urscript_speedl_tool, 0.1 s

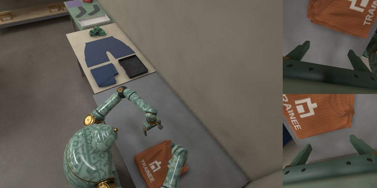R 273 1154 330, 9 99 -5, 85 -5 52, 110. L 128 1159 585, 12 99 -8, -85 6 -52, 110. Base. Camera 2193, 3 78 63, 100 -4 0

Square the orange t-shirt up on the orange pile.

halt
